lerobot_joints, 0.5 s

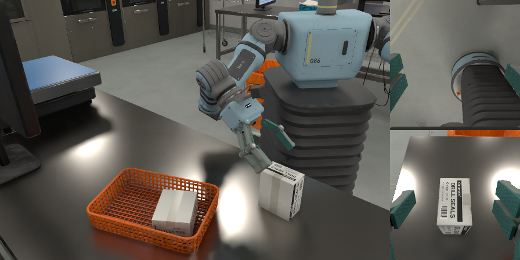R joints 46 36 88 -110 92 -32, 546 -275 138, 56 56 -61, 71 -71 0, 98. L joints 65 0 45 0 -110 0, 552 212 1, 0 0 -100, 0 -100 0, 120. Torso joints 306. Camera 1148 -455 529, -88 1 -47, 3 100 -3
{"right_j1.pos": 45.9, "right_j2.pos": 35.7, "right_j3.pos": 88.2, "right_j4.pos": -110.4, "right_j5.pos": 92.1, "right_j6.pos": -31.5, "right_grip.pos": 82, "left_j1.pos": 65.1, "left_j2.pos": 0.0, "left_j3.pos": 44.7, "left_j4.pos": 0.0, "left_j5.pos": -109.8, "left_j6.pos": -0.1, "left_grip.pos": 100, "t1.pos": 306.4}

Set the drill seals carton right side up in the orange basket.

{"right_j1.pos": 38.3, "right_j2.pos": 35.2, "right_j3.pos": 87.8, "right_j4.pos": -110.6, "right_j5.pos": 85.7, "right_j6.pos": -36.1, "right_grip.pos": 67, "left_j1.pos": 65.1, "left_j2.pos": 0.0, "left_j3.pos": 44.7, "left_j4.pos": 0.0, "left_j5.pos": -109.8, "left_j6.pos": -0.1, "left_grip.pos": 100, "t1.pos": 306.4}
